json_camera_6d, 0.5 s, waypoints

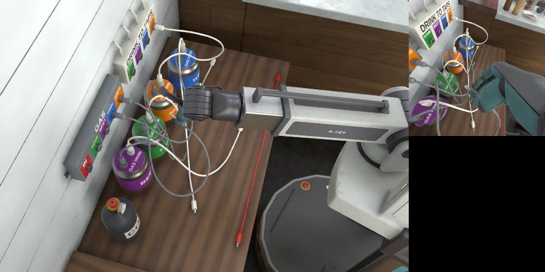R -69 -47 1214, -44 53 73, 42 -60 68, 12, tips 15 34 121, 23 61 122, 6 59 123, -8 28 64, -17 31 56. Base. Camera 2155, 0 -49 -87
{"arm": {"position": [-0.069, -0.047, 1.214], "rotation": [-0.796, -0.604, -0.040, 0.420, -0.599, 0.682], "gripper": 0.012, "thumb": [0.015, 0.034, 0.121], "index": [0.023, 0.061, 0.122], "middle": [0.006, 0.059, 0.123], "ring": [-0.008, 0.028, 0.064], "little": [-0.017, 0.031, 0.056]}, "base": [0.000, 0.000, 0.000]}

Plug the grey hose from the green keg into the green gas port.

{"arm": {"position": [-0.191, 0.021, 1.174], "rotation": [-0.948, -0.297, -0.115, 0.151, -0.737, 0.659], "gripper": 0.000, "thumb": [0.017, 0.053, 0.113], "index": [0.022, 0.052, 0.120], "middle": [0.005, 0.048, 0.117], "ring": [-0.008, 0.028, 0.063], "little": [-0.016, 0.031, 0.057]}, "base": [0.000, 0.000, 0.000]}
